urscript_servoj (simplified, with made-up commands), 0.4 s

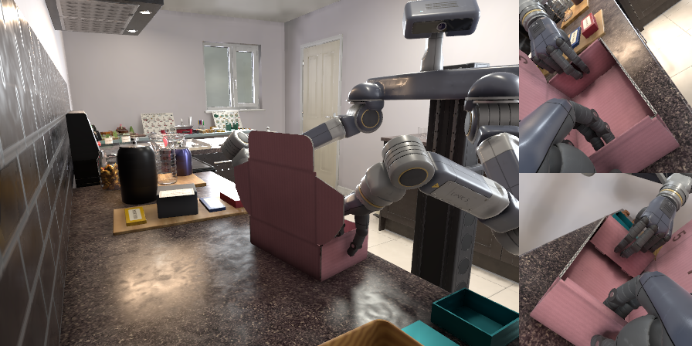R joints 22 70 -62 54 103 -84 -74, 559 -47 45, 0 19 -98, -16 97 19, 4, tips 16 38 123, 24 56 124, 6 57 123, -10 44 55, -22 42 51. L joints 40 57 -48 76 82 -95 -58, 522 172 50, 1 -7 -100, -15 99 -8, 27, tips 16 -29 123, 24 -71 125, 6 -71 125, -10 -41 62, -21 -40 56. Torso joints 572. Base. Camera 974 643 350, -47 -86 -22, -88 48 -2
right: servoj([0.3844, 1.2214, -1.0893, 0.9484, 1.7945, -1.4592, -1.2969])
right: rq_move(245)
right: set_thumb([0.016, 0.038, 0.123])
right: set_index([0.024, 0.056, 0.124])
right: set_middle([0.006, 0.057, 0.123])
right: set_ring([-0.010, 0.044, 0.055])
right: set_little([-0.022, 0.042, 0.051])
left: servoj([0.6900, 1.0000, -0.8417, 1.3314, 1.4239, -1.6560, -1.0109])
left: rq_move(184)
left: set_thumb([0.016, -0.029, 0.123])
left: set_index([0.024, -0.071, 0.125])
left: set_middle([0.006, -0.071, 0.125])
left: set_ring([-0.010, -0.041, 0.062])
left: set_little([-0.021, -0.040, 0.056])
set_torso([0.572])
set_base([0.000, 0.000, 0.0000])

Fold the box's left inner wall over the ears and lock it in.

right: servoj([0.3862, 1.2190, -1.0837, 0.9554, 1.7899, -1.4612, -1.2928])
right: rq_move(255)
right: set_thumb([0.020, 0.071, 0.106])
right: set_index([0.021, 0.042, 0.117])
right: set_middle([0.005, 0.045, 0.116])
right: set_ring([-0.010, 0.043, 0.057])
right: set_little([-0.021, 0.042, 0.052])
left: servoj([0.6906, 1.0002, -0.8394, 1.3373, 1.4222, -1.6596, -1.0067])
left: rq_move(199)
left: set_thumb([0.016, -0.032, 0.123])
left: set_index([0.024, -0.066, 0.125])
left: set_middle([0.006, -0.067, 0.124])
set_base([0.000, 0.000, 0.0008])
